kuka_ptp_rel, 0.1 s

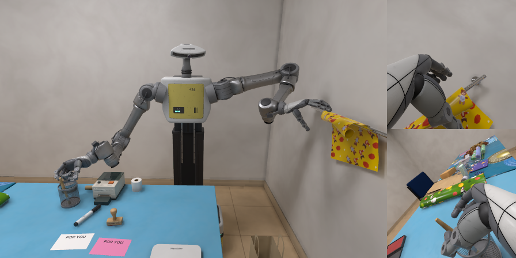R joints -1 32 -8 105 -30 -60 143, 612 -517 136, 91 -1 -42, 0 -100 0, 17, tips 16 27 122, 17 74 123, 7 47 80, -11 43 71. L joints 84 106 -118 135 -5 -103 127, 500 610 394, 41 70 -58, -29 -50 -82, 104, tips 9 10 133, 25 -112 135, 7 -113 135, -11 -113 131. Torso joints 721. Camera 1478 89 635, -96 -3 -28, -3 100 0

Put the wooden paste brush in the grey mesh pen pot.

R: PTP_REL {A1 -1.34, A2 1.04, A3 0.31, A4 3.09, A5 1.07, A6 -1.67, A7 -0.55}
R: GRIP(23.3)
R: SET_thumb({thumb_x -0.7, thumb_y -4.4, thumb_z 0.0})
R: SET_index({index_x -0.7, index_y 3.5, index_z 0.0})
